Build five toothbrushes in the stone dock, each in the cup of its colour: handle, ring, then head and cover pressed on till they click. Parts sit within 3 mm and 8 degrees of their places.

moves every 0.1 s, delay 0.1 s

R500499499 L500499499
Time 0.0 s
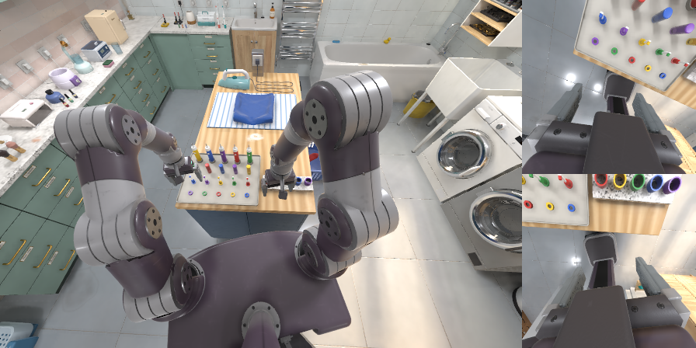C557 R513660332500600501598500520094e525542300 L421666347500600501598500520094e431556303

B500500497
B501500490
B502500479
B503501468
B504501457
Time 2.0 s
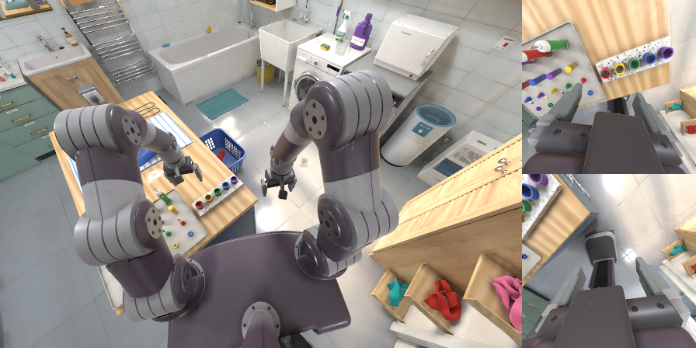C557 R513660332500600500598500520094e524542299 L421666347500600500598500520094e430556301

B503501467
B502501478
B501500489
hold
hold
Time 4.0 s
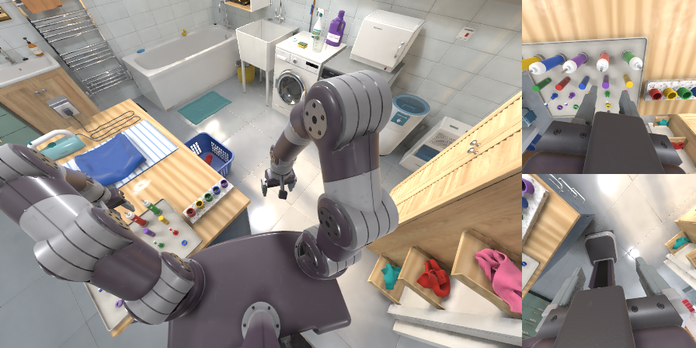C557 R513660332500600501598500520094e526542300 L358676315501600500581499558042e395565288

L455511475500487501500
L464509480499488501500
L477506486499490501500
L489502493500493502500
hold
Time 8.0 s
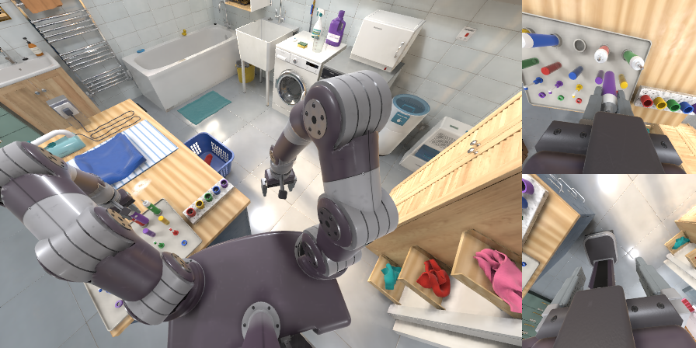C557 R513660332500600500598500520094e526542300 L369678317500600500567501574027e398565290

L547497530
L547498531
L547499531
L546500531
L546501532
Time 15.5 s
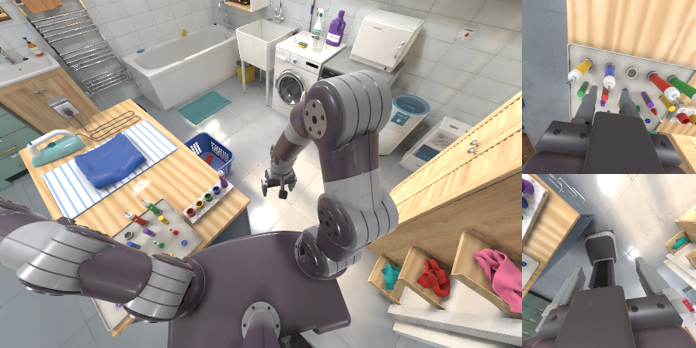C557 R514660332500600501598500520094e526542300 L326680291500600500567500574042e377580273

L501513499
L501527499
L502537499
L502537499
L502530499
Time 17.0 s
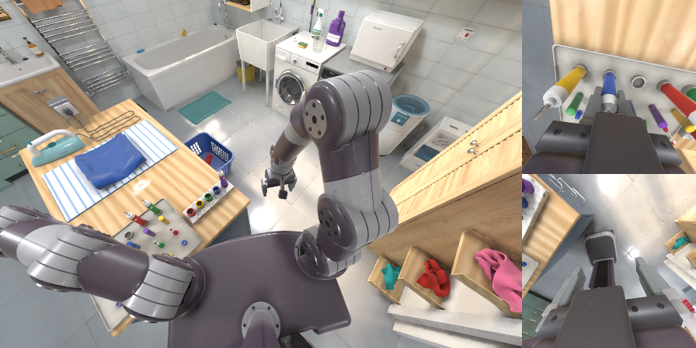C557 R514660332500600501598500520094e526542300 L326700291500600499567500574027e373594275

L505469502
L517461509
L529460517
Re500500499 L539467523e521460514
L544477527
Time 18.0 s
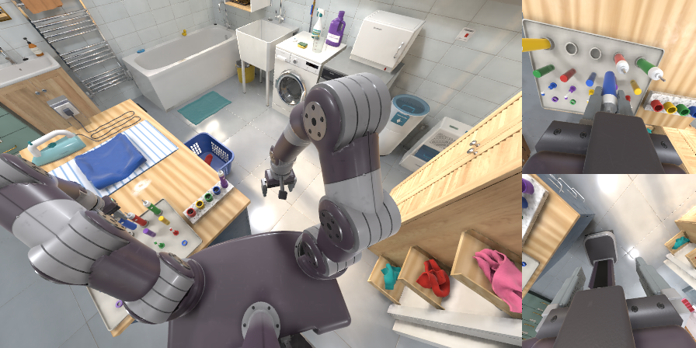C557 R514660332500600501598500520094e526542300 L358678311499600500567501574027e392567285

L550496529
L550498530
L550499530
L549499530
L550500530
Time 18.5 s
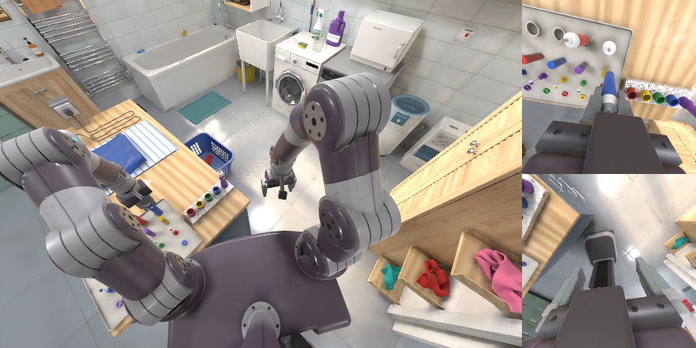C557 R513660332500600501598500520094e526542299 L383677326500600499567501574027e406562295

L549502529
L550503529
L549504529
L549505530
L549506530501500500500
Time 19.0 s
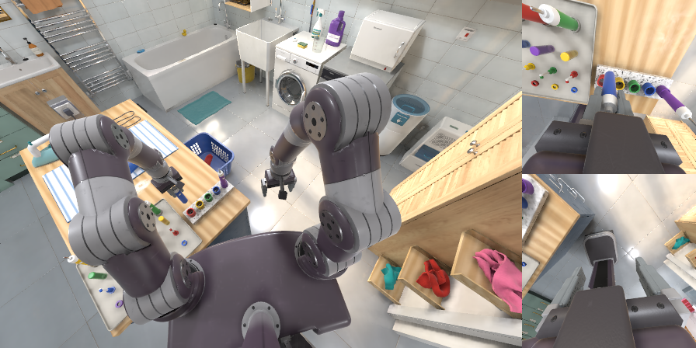C557 R513660332500600501598500520094e525542299 L408679342500600500567500574027e421563305

L549507529
L548508529
L547509529
L540509524
L530507517
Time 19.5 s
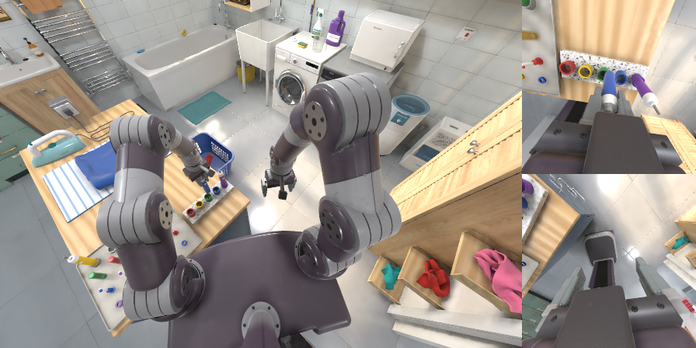C557 R513660332500600501598500520094e525542299 L433683357499600500567501574027e436570315

L516504509
L506501503
hold
hold
L500503498
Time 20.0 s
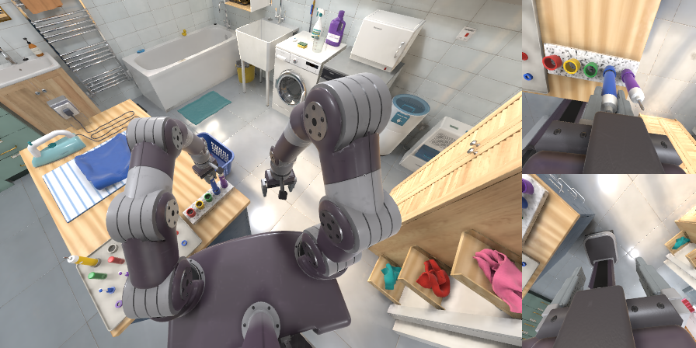C557 R513660332500600501598500520094e525542299 L439685360500600500567500574027e441573317

L501508498
L501514498
L500517498
L500518498
L500516498
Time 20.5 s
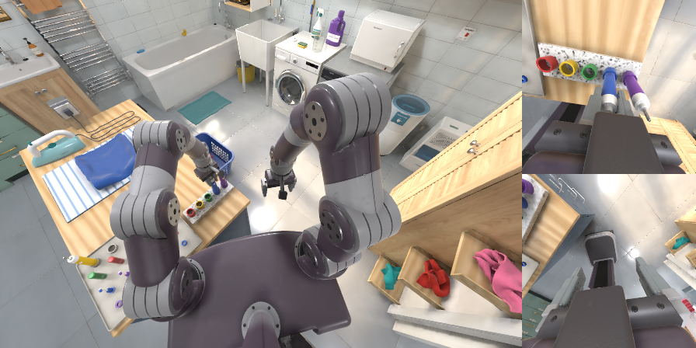C557 R513661332500600501598500520094e525542299 L439692360500600500567500574027e440577319

L500510498
hold
hold
L500500498499500500515
hold
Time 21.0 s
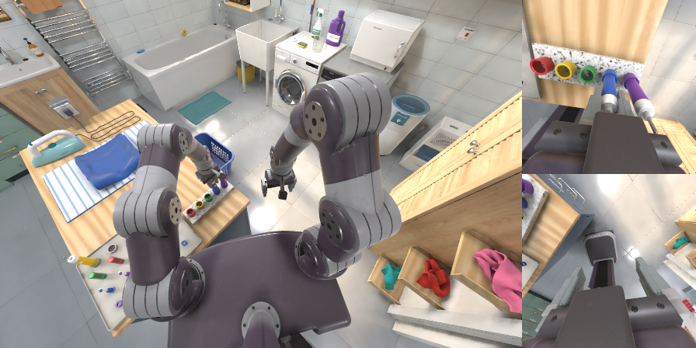C557 R513661332500600501598500520094e525542299 L439695360500600501567499574027e440580321

hold
hold
L500490500
L500475500
L498460499
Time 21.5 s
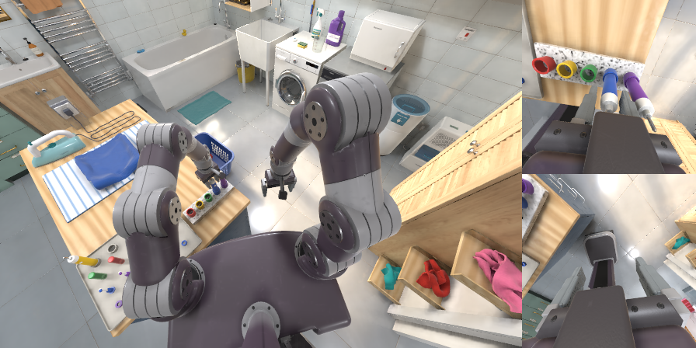C557 R513661332500600500598500520094e525542299 L439693360500600500567500574042e440580320

L495451497
L484452493
L467464487
L454480482
L448493480
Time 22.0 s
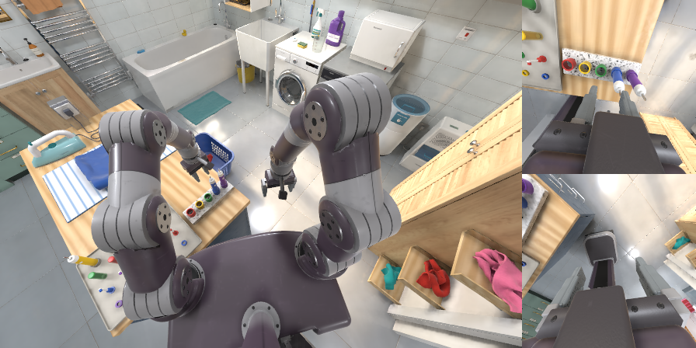C557 R513660332500600500598500520094e525542299 L429672357500600500567500574042e436564312

L446502479
L446507479
L447509479
L447510479
L448511479
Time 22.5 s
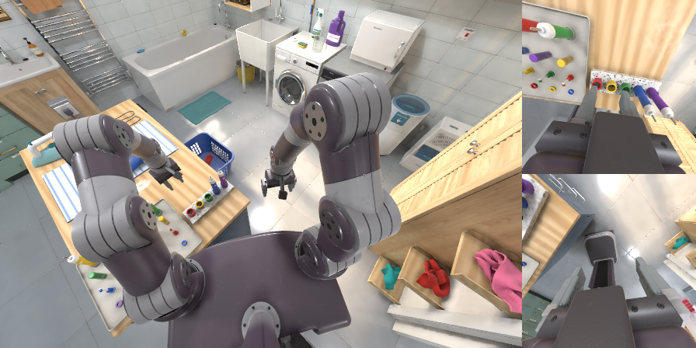C557 R513660332500600501598500520094e526542299 L402674347501600500567499574042e421564306

L447511478
L447511479
L448510479
L453507481
L461504484
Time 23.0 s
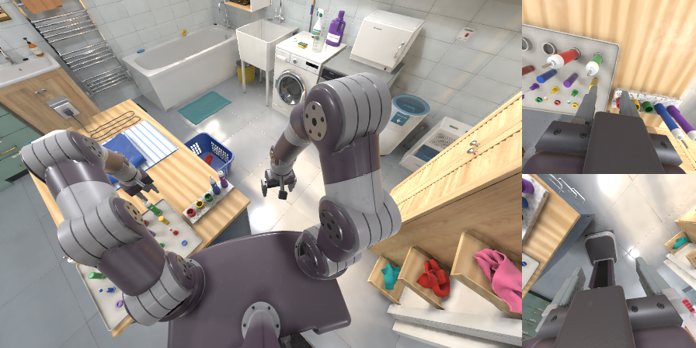C557 R513660332500600501598500520094e526542299 L374680337501600500567500574042e404570302

L475502489
L489501495
hold
hold
hold
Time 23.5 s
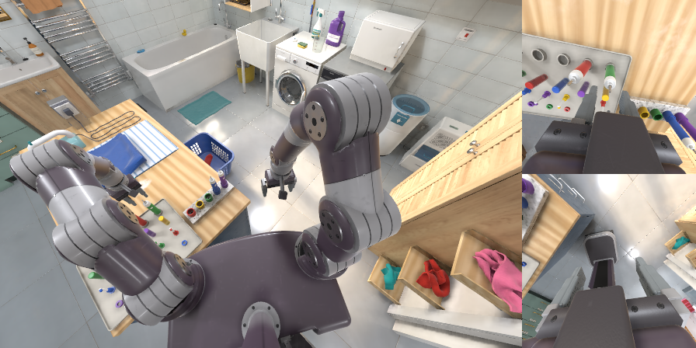C557 R514660332500600501598500520094e526542299 L365681334500600500567500574042e398574299

hold
L501512499
L502527500
L502537500
L501537499
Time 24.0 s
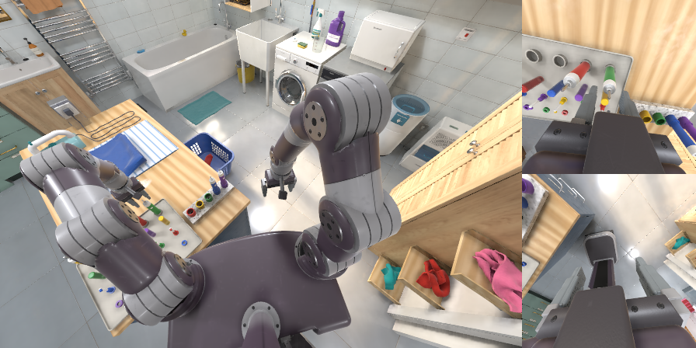C557 R513660332500600501598500520094e526542300 L365689334500600500567500574042e396578301

L502530498
L502520499
L501509499
hold
hold
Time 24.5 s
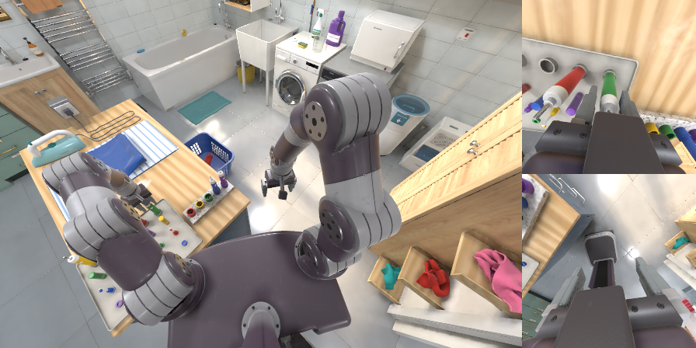C557 R514660332500600501598500520094e526542299 L365701334500600500567500574042e394588304

L501499499501500500480
hold
hold
hold
L502497500
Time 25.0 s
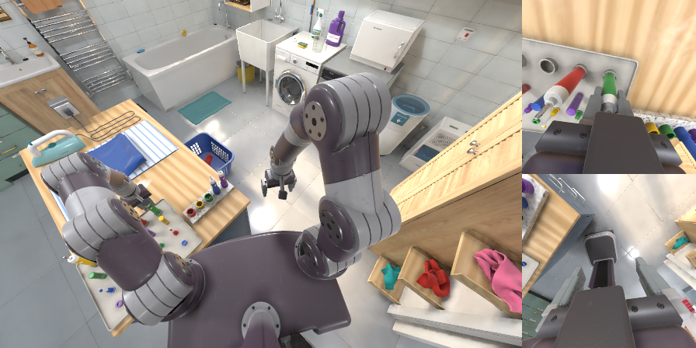C557 R513660332500600501598500520094e526542299 L365701334500600500567500574027e394588303

L503486501
L505472502
L516464506
L528464510
L538471515
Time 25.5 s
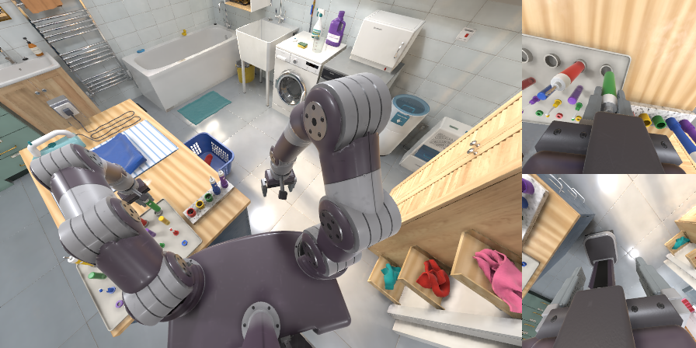C557 R514660332500600501598500520094e526542299 L370690336500600501567500574027e397580302

L545480518
L548489519
L549494518
L549497517
L550499516
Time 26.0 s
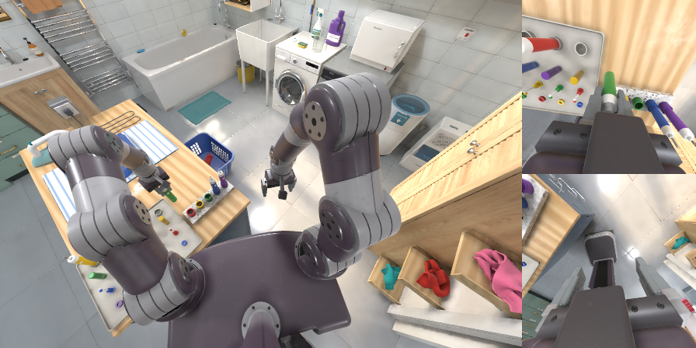C557 R513661332500600500598500520094e526542299 L393682345499600500567500574027e412571306

L550501514
L551502513500500500500
L551503509
L550504505
L542503499
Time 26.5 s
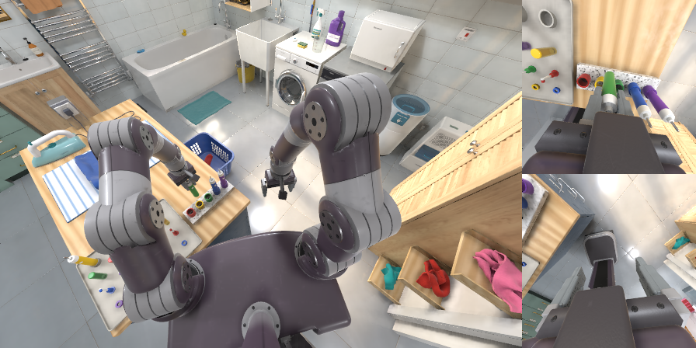C557 R513660332500600501598500520094e525542299 L419684351499600500567501574027e427570312

L531501495
L517500495
hold
hold
hold
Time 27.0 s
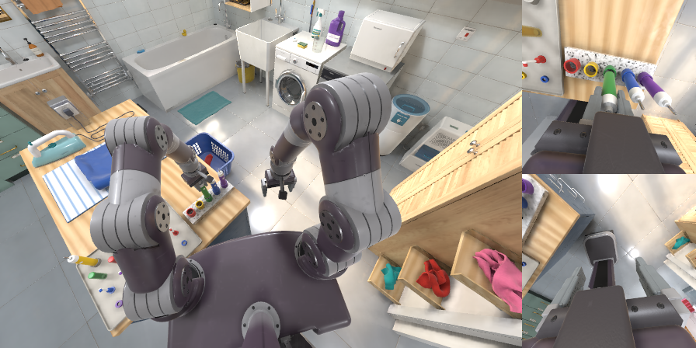C557 R513660332500600501598500520094e525542299 L429685350500600500567500574027e435569313

L500504499
L500509499
L500514499
L500516499
L501518498
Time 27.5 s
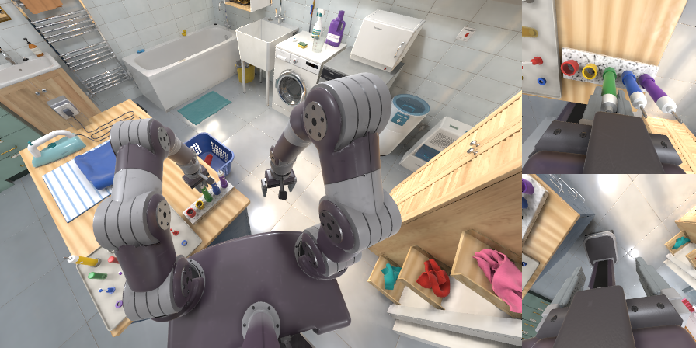C557 R513660332500600501598500520094e525542299 L429689350500600500567500574028e434572315

L500516499
L500510499
hold
hold
hold
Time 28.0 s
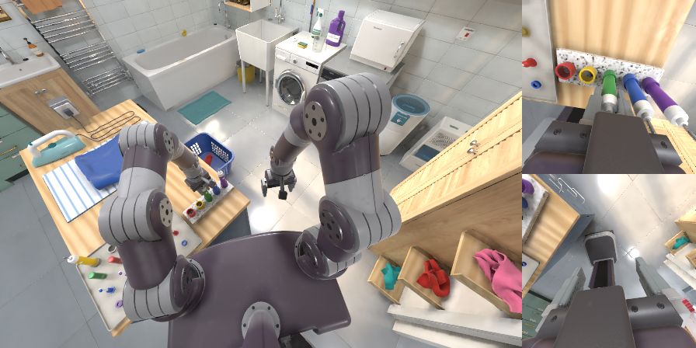C557 R513661332500600501598500520094e525542299 L429695350500600500567500574027e434577317

L500500498500500500515
hold
hold
L501499499
L501496499
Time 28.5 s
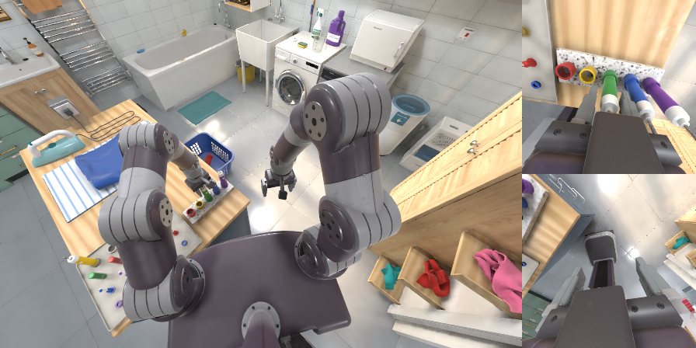C557 R513660332500600500598500520094e525542299 L429695350500600500567500574042e434577317

L500483499
L499468499
L498455498
L494449495
L480459485
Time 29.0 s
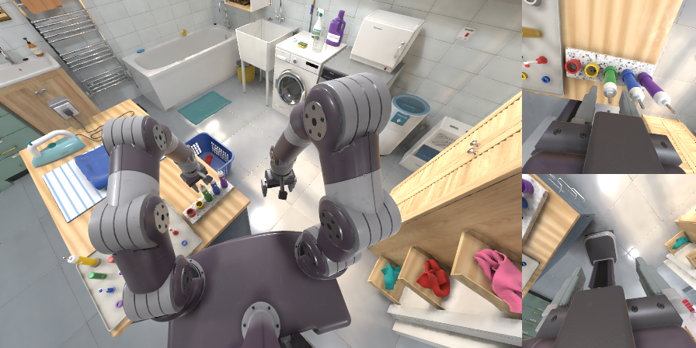C557 R513661332500600500598500520094e525542299 L429681350500600501567500574042e435568312

L464475476
L454488470
L451495468
L452499468499500500500
L453502467
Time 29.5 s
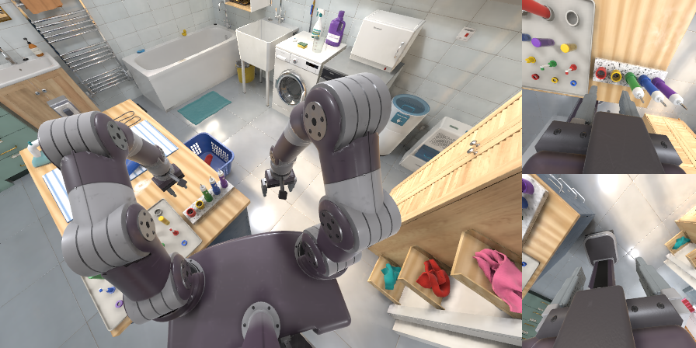C557 R513660332500600500598500520094e526542299 L408672337500600501567499574042e425558301

L453503467
L453504467
L452504467
L452505467
L453505468
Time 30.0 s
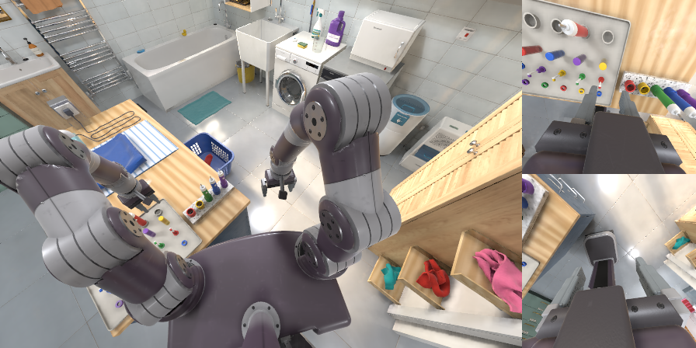C557 R513660332500600501598500520094e526542300 L383674321500600500567499574042e410559292

L453505468
L453505468
L453506467
L453506468500500500500
L453505468
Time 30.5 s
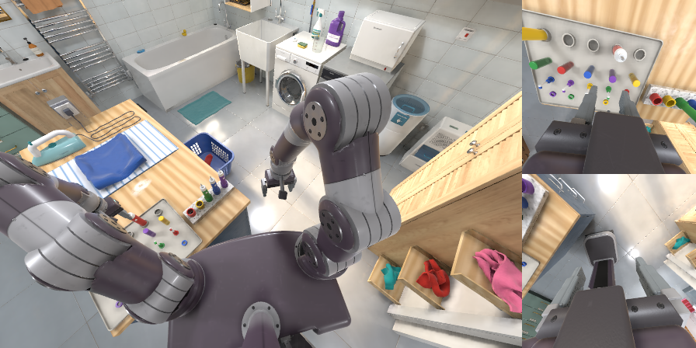C557 R513660332500600501598500520094e526542300 L358677305500600500567500574042e395564283

L453505467
L453505467
L452505467
L453505468
L453504468
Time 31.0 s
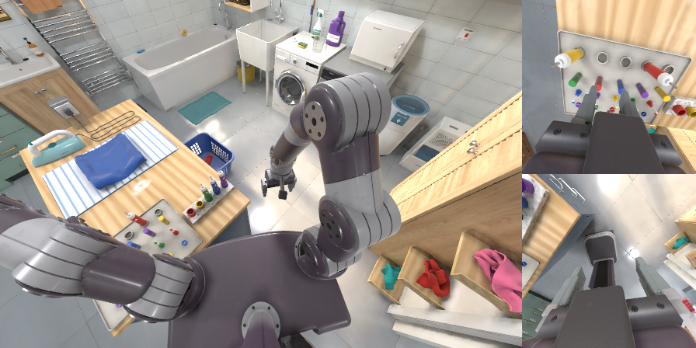C557 R514660332500600501598500520094e526542300 L333680289501600500567499574042e381574273

L454503468
L462502473
L472501480
L484500488
L495499495
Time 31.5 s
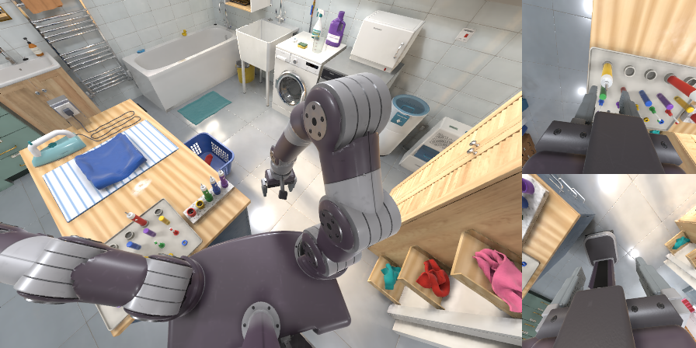C557 R514660332500600501598500520094e526542300 L313681277501600500567499574042e372587265

hold
hold
hold
hold
L501499500
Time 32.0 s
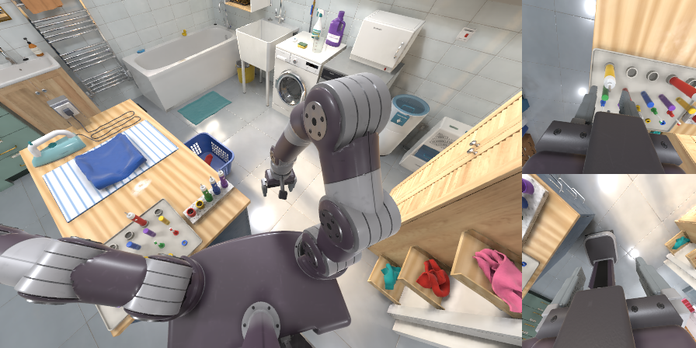C557 R514660332500600501598500520094e526542300 L312681276500600500567500574042e371589264

hold
hold
hold
L502513500
L502527500
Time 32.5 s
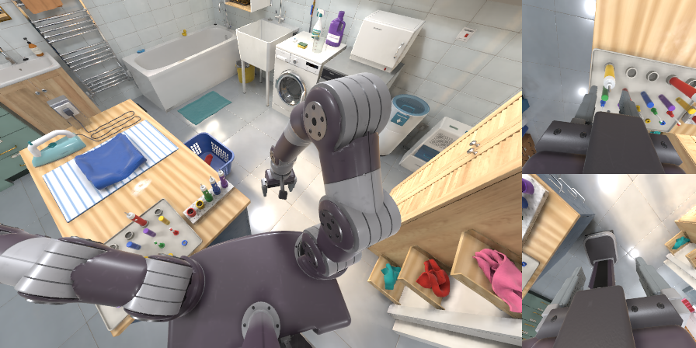C557 R514660332500600501598500520094e526542300 L312681276500600500567500574042e371589265

L502537500
L501537499
L501530499
L502519499
L502509500
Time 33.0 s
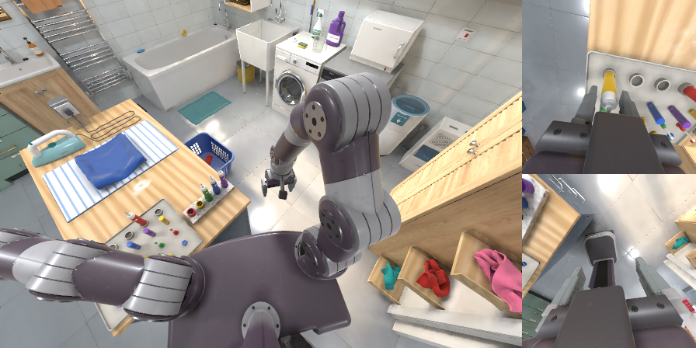C557 R514660332500600501598500520094e526542300 L313699276501600500567500574042e368601265

hold
hold
L501499499500500501480
hold
L501498499500500500500
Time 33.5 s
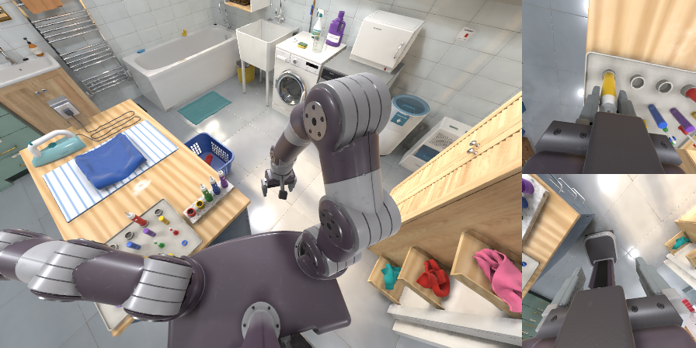C557 R514660332500600501598500520094e526542300 L313701276500600500567500574027e368603265

hold
L501495499
L502482500
L505467502
L517460509
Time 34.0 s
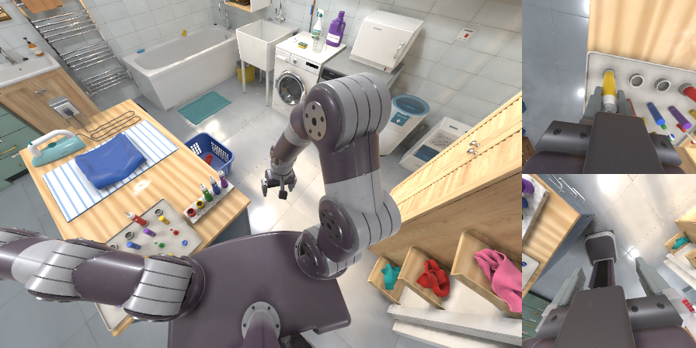C557 R514660332500600501598500520094e526542300 L313696277500600500567500574027e369601265

L530460517
L541469524
L548478528
L551486529
L551490529
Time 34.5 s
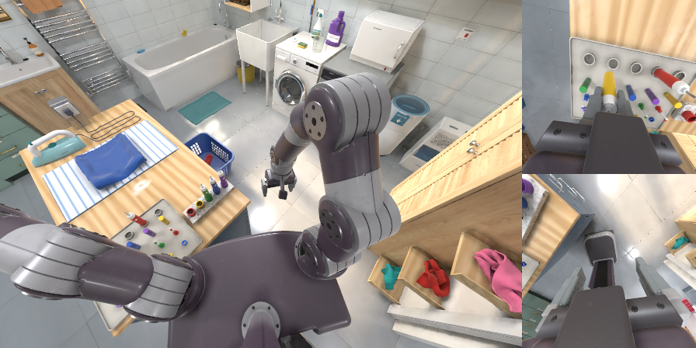C557 R514660332500600501598500520094e526542300 L331681287499600500567501574027e378578271

L551493530
L551494530
L552495530
L553497530
L553498530
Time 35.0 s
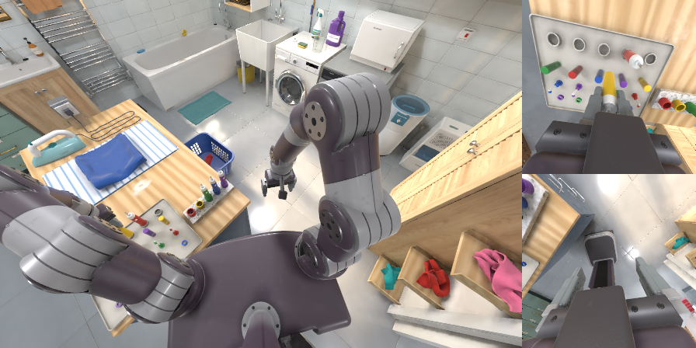C557 R514660332500600501598500520094e526542300 L357679303499600500567501574027e391566280

L551499530
L551500530
L552501530
L552502530
L552502530
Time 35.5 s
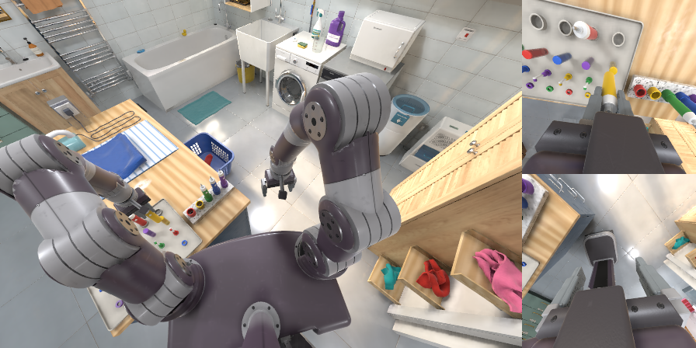C557 R513660332500600501598500520094e526542300 L383679319500600500567501574027e405562291

L552503529
L552504529500500500500
L551506529
L549507529
L541508524
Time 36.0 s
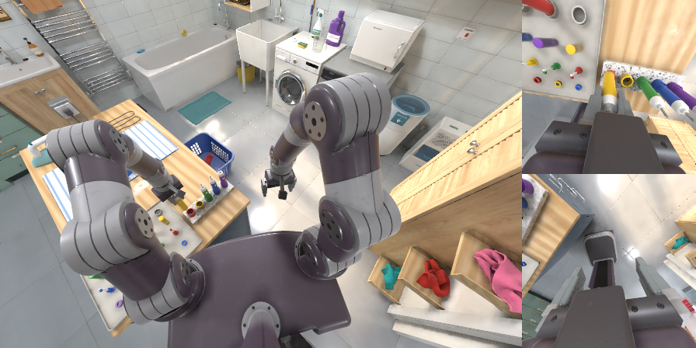C557 R513660332500600501598500520094e525542299 L409682334499600499567501574027e421563302

L531508518
L518505510
L507502503
hold
hold
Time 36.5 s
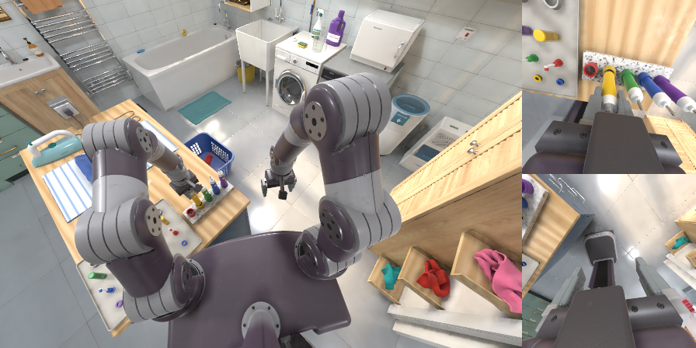C557 R513661332500600501598500520094e525542299 L420685340500600500567500574027e429567308

hold
hold
L501503499
L501509499
L501514499
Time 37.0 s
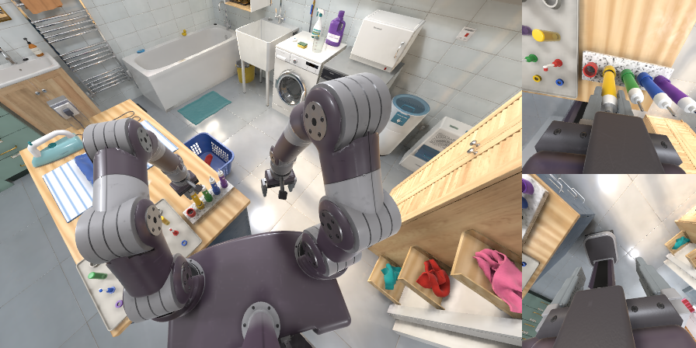C557 R513660332500600501598500520094e525542299 L420686341500600500567500574027e429567309

L500517499
L500517499
L501516499
L501510499
hold
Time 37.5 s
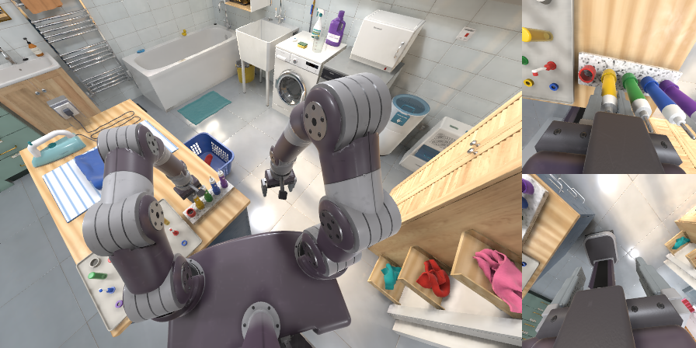C557 R513660332500600501598500520094e526542299 L421695341500600500567500574027e428574312

hold
hold
hold
L500500499500500500515
hold
hold
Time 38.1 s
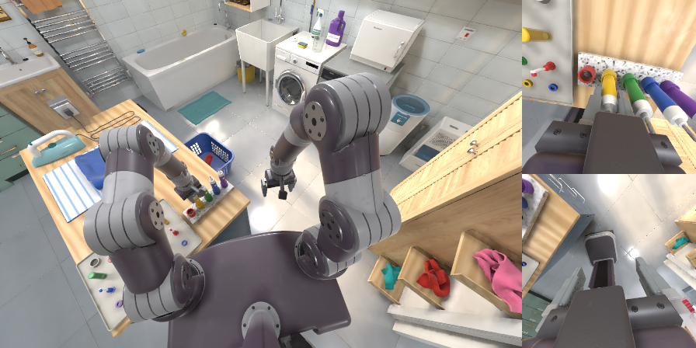C557 R513661332500600501598500520094e525542299 L420695341500600500567500574042e428575313

hold
L501491499
L500477499
L498463498
L495454498
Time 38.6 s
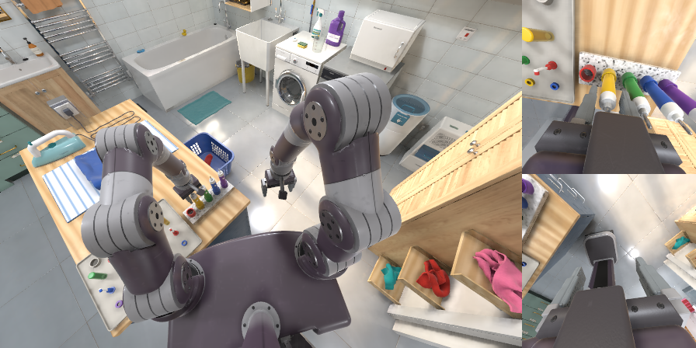C557 R513661332500600500598500520094e526542299 L420691340500600500567500574042e428572311

L486453495
L472459490
L460471486
L453484485
L450493484
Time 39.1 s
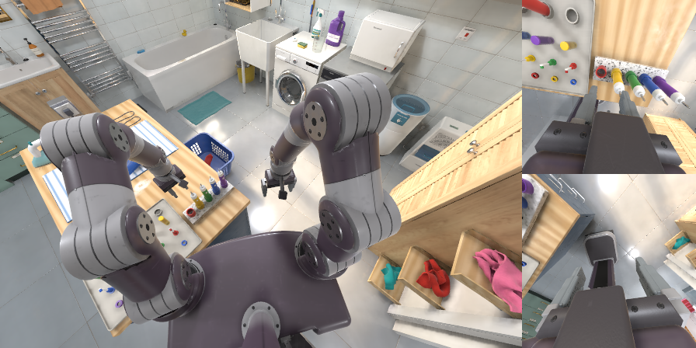C557 R513660332500600501598500520094e525542300 L409671337500600501567500574042e424558299

L449500483
L449505482
L450508482
L450510482
L450512483
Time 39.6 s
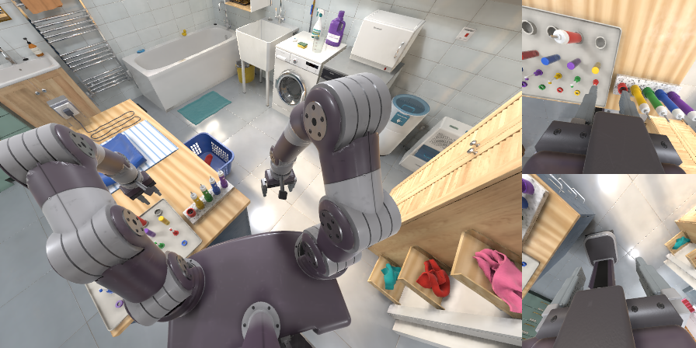C557 R513660332500600501598500520094e526542299 L383671329500600500567500574042e410560294

L451514483
L452516483
L457515485
L466513488
L479508492
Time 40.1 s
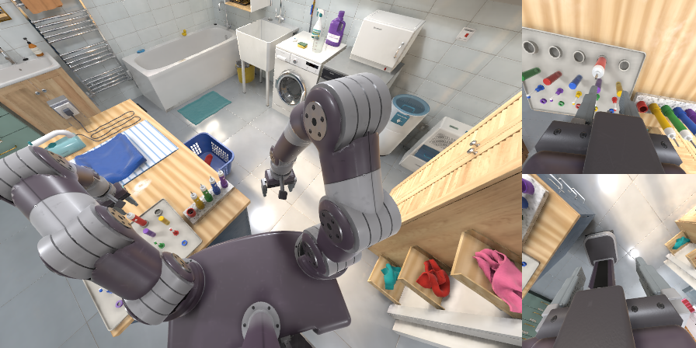C557 R513660332500600501598500520094e526542299 L358679322500600500567500574042e394571291

L491503495
hold
L501498499500500500500
hold
hold
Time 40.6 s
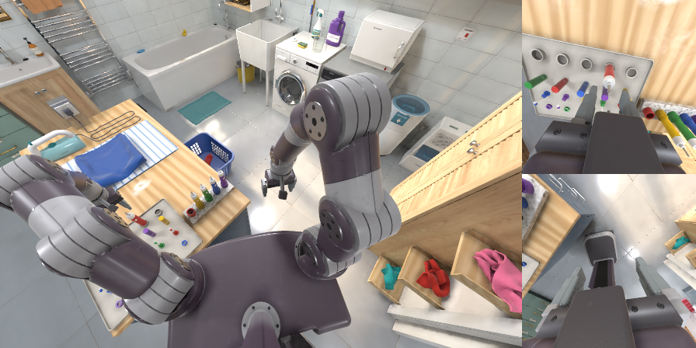C557 R514660332500600501598500520094e526542300 L352681320500600500567500574042e391574290

hold
L501513500
L502527500
L502537499
L501537499
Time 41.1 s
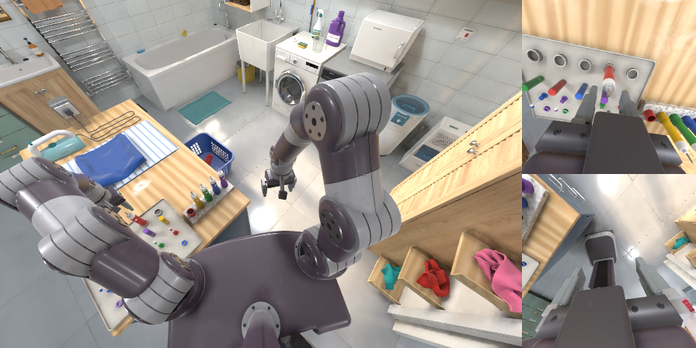C557 R513660332500600501598500520094e526542300 L352687320500600500567500574042e389578292

L501530499
L502520499
L502509499
hold
hold
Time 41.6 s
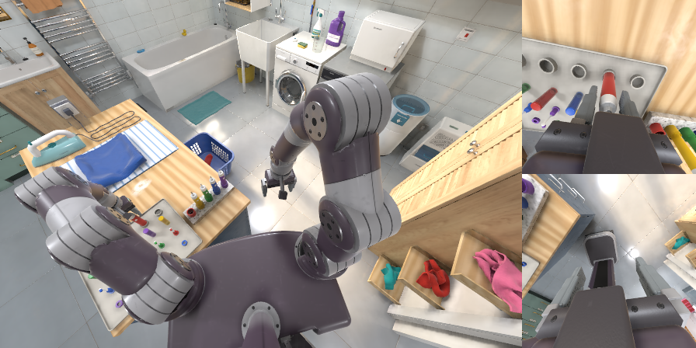C557 R514660332500600501598500520094e526542299 L352701320500600500567500574042e386589294

L501498499500500500480
hold
hold
hold
L501496499
